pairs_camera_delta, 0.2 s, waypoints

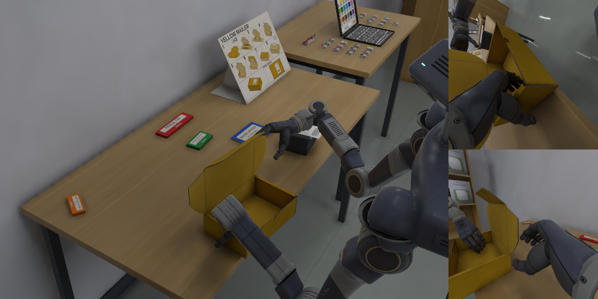R 142 7 1601, -40 89 -23, -87 -44 -20, 47, tips 15 16 124, 21 77 125, 4 78 125, -12 78 121, -27 80 109. L 14 252 1431, -39 61 69, -64 36 -68, 80, tips 14 -2 126, 20 -100 125, 4 -94 125, -13 -92 121, -28 -93 107. Base. Camera 1040, 1 -82 -57

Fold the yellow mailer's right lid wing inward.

R: position x=-4 y=+3 z=-3 rotation rx=+0.1 ry=+0.2 rz=+0.2 thumb thumb_x=+0 thumb_y=+0 thumb_z=+0 middle middle_x=+0 middle_y=+0 middle_z=+0 ring ring_x=+0 ring_y=+0 ring_z=+0 little little_x=+0 little_y=+0 little_z=+0 | L: position x=-1 y=+6 z=+4 rotation rx=-0.8 ry=-0.8 rz=+0.4 grip=-15 thumb thumb_x=+1 thumb_y=-1 thumb_z=+0 index index_x=+1 index_y=+5 index_z=+1 middle middle_x=+0 middle_y=+0 middle_z=+0 ring ring_x=+0 ring_y=+0 ring_z=+0 little little_x=+0 little_y=+0 little_z=+0
